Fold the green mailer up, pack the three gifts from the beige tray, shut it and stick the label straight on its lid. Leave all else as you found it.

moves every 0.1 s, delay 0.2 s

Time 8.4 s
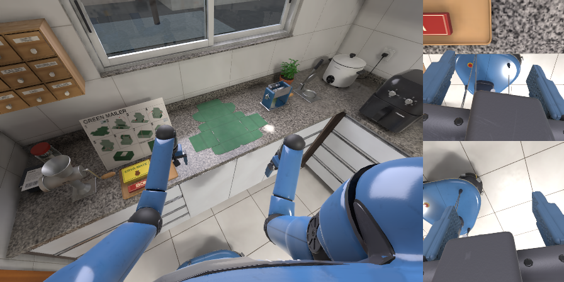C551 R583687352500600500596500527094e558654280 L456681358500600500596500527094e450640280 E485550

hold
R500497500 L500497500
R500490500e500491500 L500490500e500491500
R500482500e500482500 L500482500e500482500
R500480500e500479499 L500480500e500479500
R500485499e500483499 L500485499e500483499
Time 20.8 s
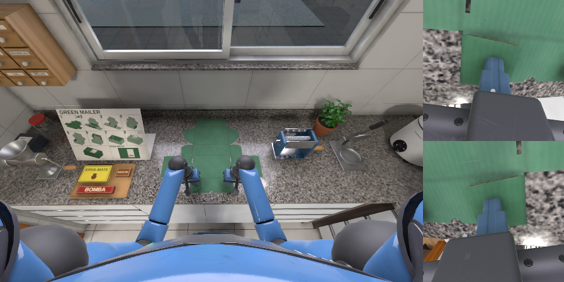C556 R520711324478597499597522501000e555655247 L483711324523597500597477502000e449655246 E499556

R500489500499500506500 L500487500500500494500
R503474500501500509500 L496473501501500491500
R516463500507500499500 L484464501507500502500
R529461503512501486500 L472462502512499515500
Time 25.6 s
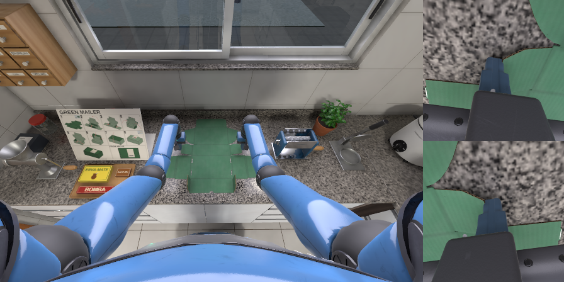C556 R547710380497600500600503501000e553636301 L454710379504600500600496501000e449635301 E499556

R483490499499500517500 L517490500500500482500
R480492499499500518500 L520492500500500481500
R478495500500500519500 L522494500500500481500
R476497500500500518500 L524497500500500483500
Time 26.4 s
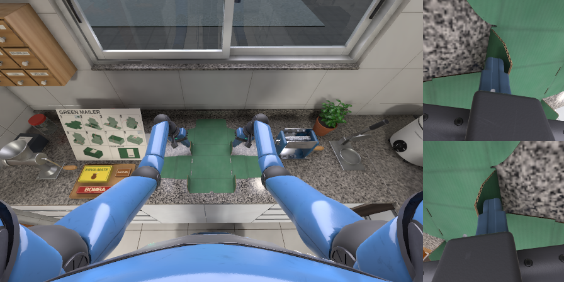C556 R531703379453588499588547501000e557636301 L470703379546589500589454501000e446635300 E499556

R483514500500500488500 L517514500500500512500
R487516500500500484500 L513516500500500516500
R491515500501500482500 L509516500500500518500
R495513500501500483500 L505513500500500517500
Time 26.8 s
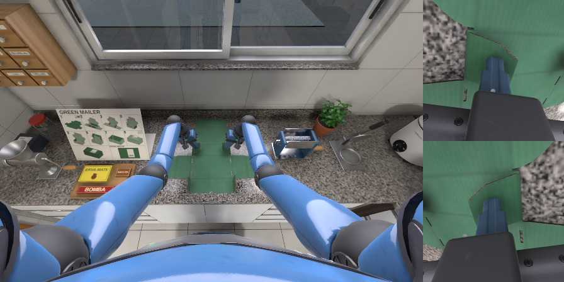C556 R522708379464593499593536501000e550635302 L480707379536593500593464501000e452634301 E499556

R498507500500500490500 L502507500500500510500
R499502500500500498500 L501501500500500502500
R500490500500500506500 L500489500500500494500
R503475500500500509500 L496474500500500491500
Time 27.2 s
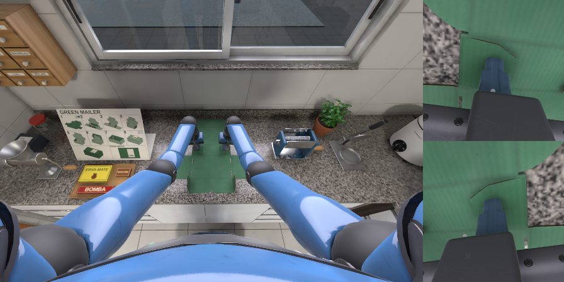C556 R519712380486599500599514501000e543632305 L482712380514599500599486501000e459630305 E499556

R516463498503500498500 L483463498503500502500
R529459494505500486500 L471459494505499514500
R537468486505500485500 L463468485505499515500
R542481479504501489500 L458481478504500511500
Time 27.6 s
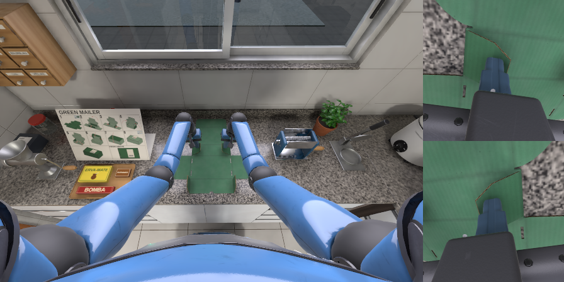C556 R522703378483599502599517502000e546637298 L479702378517598502598483501000e456636298 E499556

R544494474503501494500 L457494473502500506500
R545503472 L457503471501500502500
R544510472 L457511471
R543514473499500500500 L457515472499500501500
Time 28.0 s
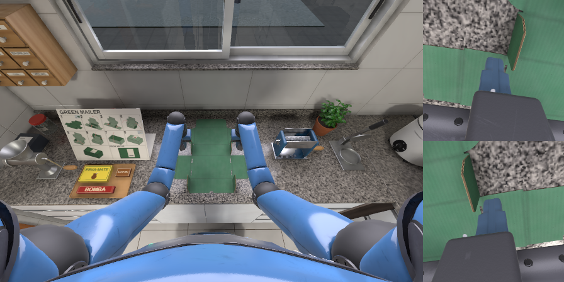C556 R537693373499600509600501501000e550645288 L464693372501600508600499501000e452644287 E499555

R543519475497500499500 L457519475496500501500
R543522478495500499500 L457522477495500500500
R543524480494500500500 L458523478495500500500
R539522482495500500500 L462523480495500500500
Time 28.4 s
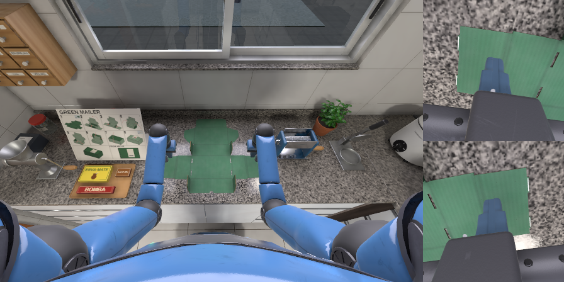C556 R559700359500600507600500501000e556650276 L443700358500600507600500501000e446650275 E499556

R524514488497500499500 L477513489497500501500
L493504496
L499500499
hold
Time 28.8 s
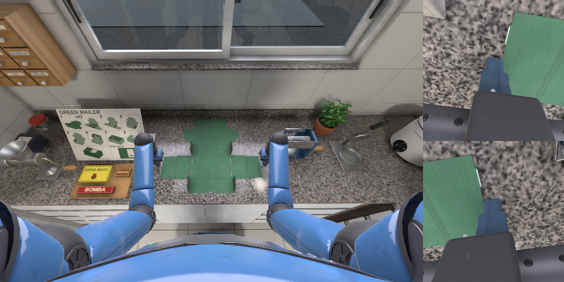C556 R575709352500600500600500501000e561651273 L427708350501600500600499501000e442651271 E499556

hold
hold
R500499500 L501499500
hold
L500499500
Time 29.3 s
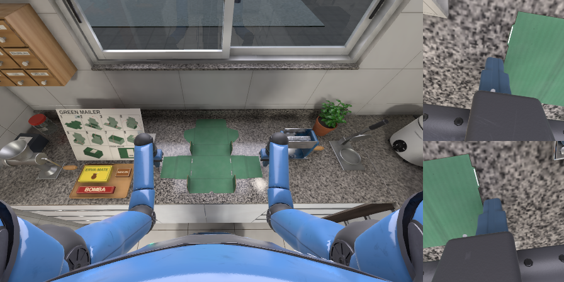C556 R575709352500600500600500501000e560651273 L427708350500600500600500501000e442651271 E499556

hold
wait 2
R500506499 L500506499
R500512499 L500512498
R499514499 L499514498
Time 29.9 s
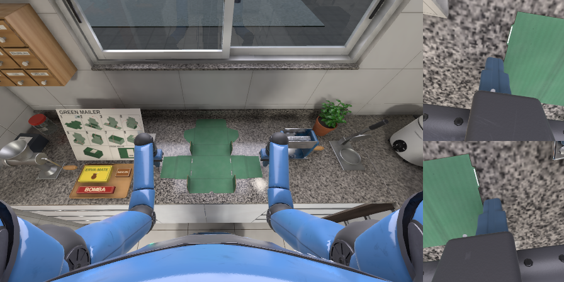C556 R575708352500600500600500501000e560651273 L427708350500600500600500501000e442651271 E499556

R499512499 L500513499
R495507499 L505508499
R491501499 L509500499
R492493499 L508492499
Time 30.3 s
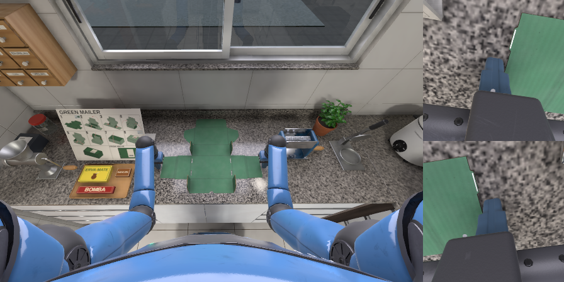C556 R575713351500600500600500501000e560651273 L427713349500600500600500501000e442651271 E499556

R495485500 L504485501500500499500
R492482500500500503500 L507482501500500497500
R490481500500500505500 L510481501500500495500
R488482500500499507500 L512482500500500493500
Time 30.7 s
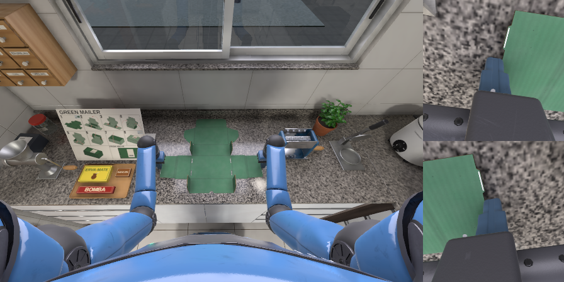C556 R573712351501600500600499501000e560651272 L429712349499600500600501501000e443651270 E499556

R488487500500499507500 L511487500500500493500
R501501500500500501500 L499501500499500500500
R514515500500500494500 L486515500499500506500
R514524501 L486523500500500505500
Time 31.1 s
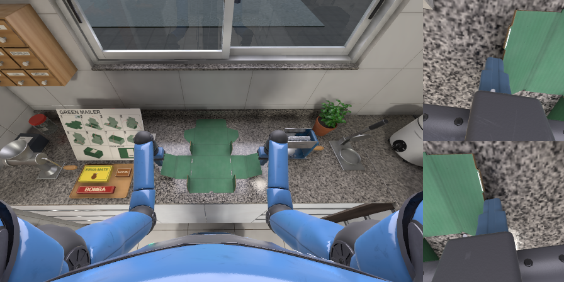C556 R569703352494600500600506501000e560651273 L432703350506600500600494502000e442651271 E499556

R506525501500500498500 L493525500
R499515500 L502516499
R494503499 L507503500
R493493499500500501500 L507492500500500499500
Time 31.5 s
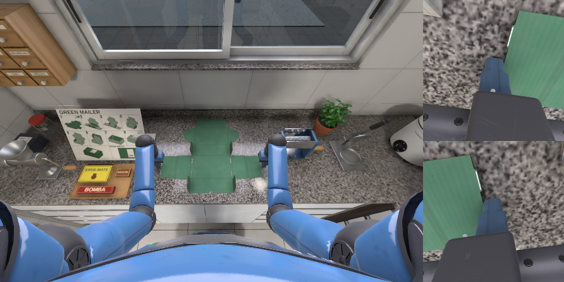C556 R574712351500600500600500501000e560651272 L428712349500600499600500502000e442651271 E499556

R493486499500500503500 L507486500500500497500
R491484499500499507500 L509484500500500493500
R488485499500499511500 L511484500500500489500
R485485500500499514500 L514485500501500486500
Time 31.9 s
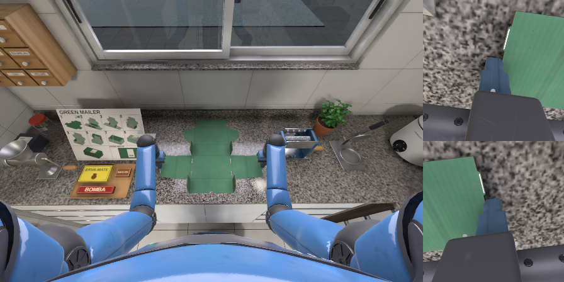C556 R572710351499600500600501501000e560651272 L430710349501600500600499502000e443651271 E499556

R482486499499499517500 L517486500501500484500
R478489499499499518500 L522489500500500482500
R474492499499499519500 L526492500499500481500
R473493500499500519500 L526493501500500481500
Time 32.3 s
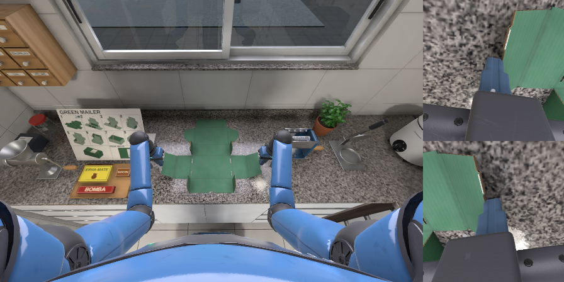C556 R567703352481598501598519501000e562651274 L434703350520598501598480502000e441651272 E499556

R472495500500500518500 L528495501501500481500
R472500500500500515500 L528500500500500485500
R472505499500500510500 L528504500500500490500
R475510499500500503500 L526510500500500497500
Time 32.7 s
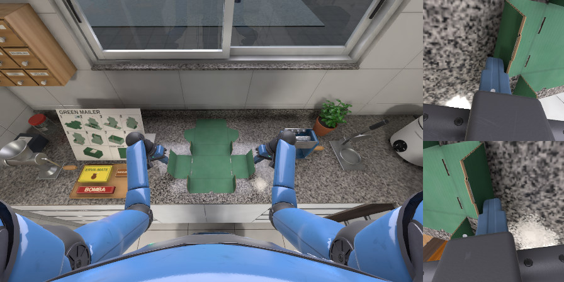C556 R557700351457590499590543501000e563650273 L444700349543590500590457501000e440650272 E499556

R478514499500500496500 L523514500500500504500
R483517500500500491500 L517517500500500509500
R487519500500500488500 L513519500500500513500
R491519500500500485500 L508520499500500515500
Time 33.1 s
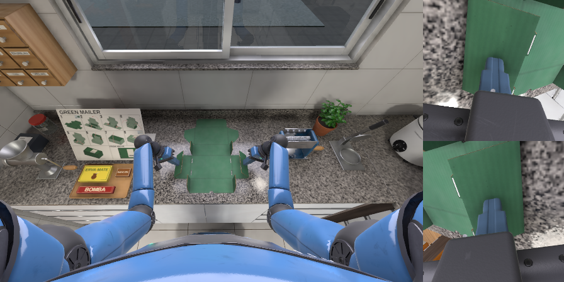C556 R544704351450587500587550501000e560651272 L457704350551586500586449501000e442651271 E499556

R494518500500500484500 L505518500500500516500
R498511500500500490500 L502511500500500510500
R500502500 L500501500500500503500
R501484500500500498500 L499483500500500502500
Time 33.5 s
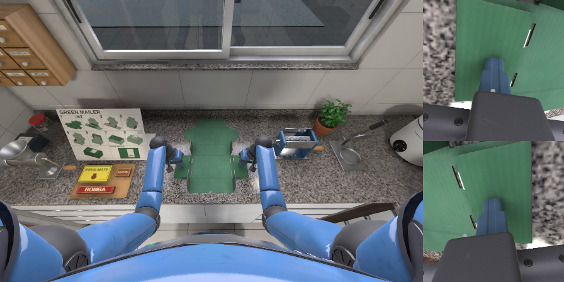C556 R540712351470595500595530501000e556652272 L461712350530595500595470501000e446651270 E499556

R506467500500500495500 L494467500499500505500
R526465500500500487500 L474465499499500513500
R544476499500500481500 L456476499500500520500
R540505500500500484500 L460505499500500516500
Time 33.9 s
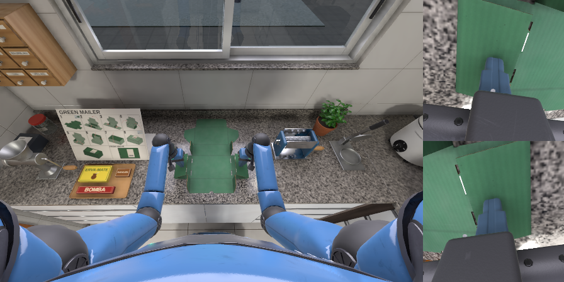C556 R541707351475597500597525501000e555652271 L461707350525597500597475501000e447651269 E499556

R527530500500500490500 L473529500500500509500
R514525500500500495500 L485525500500500505500
R505508500
L499501500
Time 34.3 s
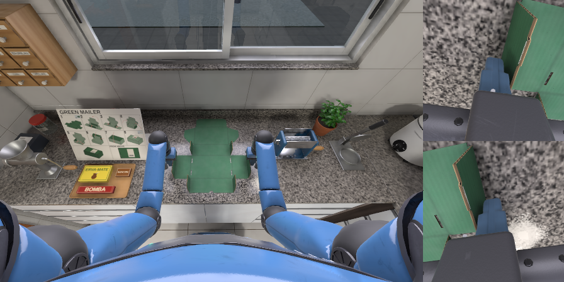C556 R557706351498600500600502501000e556652271 L445706350502600500600498501000e447651270 E499555

hold
hold
R500500500
R500504501 L501503501
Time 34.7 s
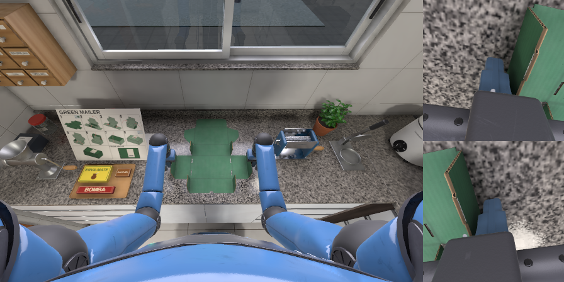C556 R558708351500600500600500501000e556652271 L444708349500600500600500501000e447651269 E499556

R498509501 L502509501
R497513500 L503513501
R497514499 L503514501
R494510500 L506510501
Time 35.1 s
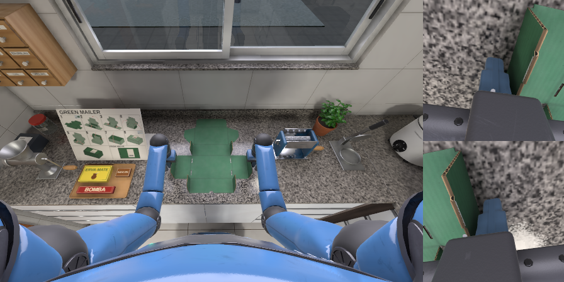C556 R558710351500600500600500501000e556652271 L444710350500600500600500501000e447651270 E499556

R490504500 L510504500
R489496500500500500500 L511495500
R493486499 L507485500
R493479500500500501500 L506479500500500498500
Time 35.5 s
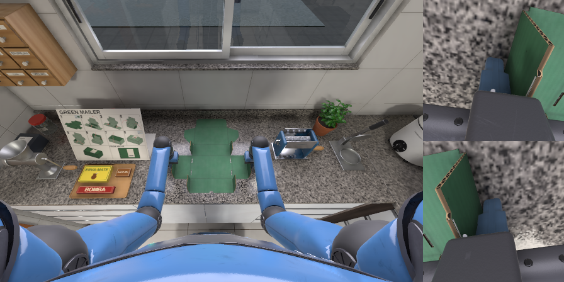C556 R555714351500600500600500501000e555652271 L447714350500600500600500501000e447651270 E499556

R491478500500500504500 L509478500500500496500
R487479500500499506500 L513479500500500495500
R484480500500499507500 L516480500500500494500
R496484500501500503500 L504484500501500496500
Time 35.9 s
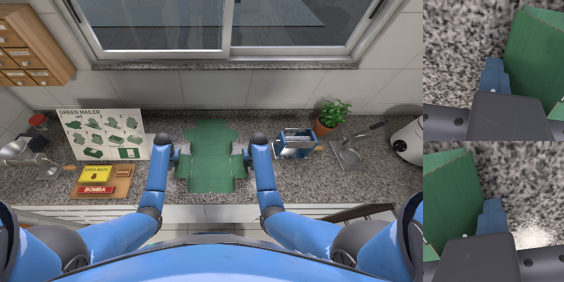C556 R552707351499600500600501501000e555652271 L449706350502600500600498501000e448651270 E499556

R520490500504500496500 L479490500504500503500
R529493486506494493500 L473483500506500506500
R516494460507482495500 L489467499505500504500
R504494443507474497500 L509460498504500502540
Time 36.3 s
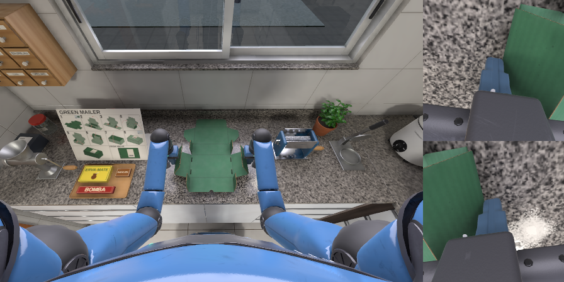C556 R553700351497600503600503501000e555652270 L448699350504600503600496501000e447652269 E499556

R500495438506472497500 L523466498504500500540
R496497445505472496500 L533482499503500500540
R489499456505471495500 L541498500502500500540
R481501468504471495500 L545508501501500500540
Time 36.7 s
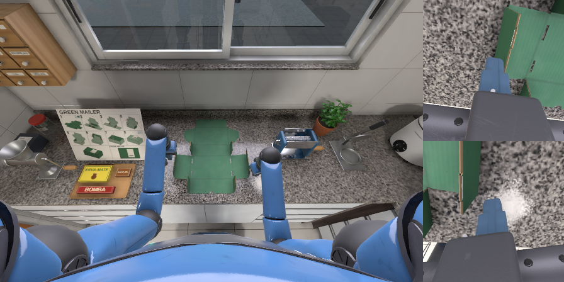C556 R558697330500599513594495534000e555656244 L450685350500599510600500501000e448652268 E499556

R476503477502471495500 L546512501501500500540
R473504482502472494500 L544515501501500499540
R471504483502472494500 L540521500501500499539
R471505485502472494500 L536528499
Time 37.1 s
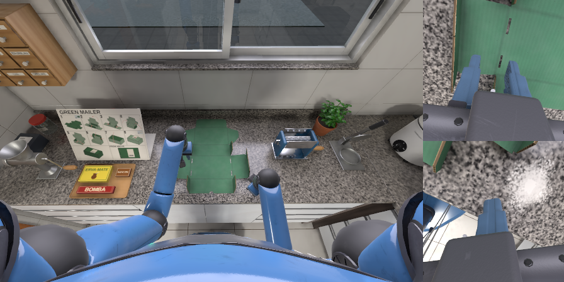C556 R550697314501598520569485571000e557653224 L470687350499599513600500501041e453652268 E499556

R472506488503472495500 L532534499
R475509497503472494500 L528537500
R479513510503472493500 L527538501
R485512513502478495500 L521530501
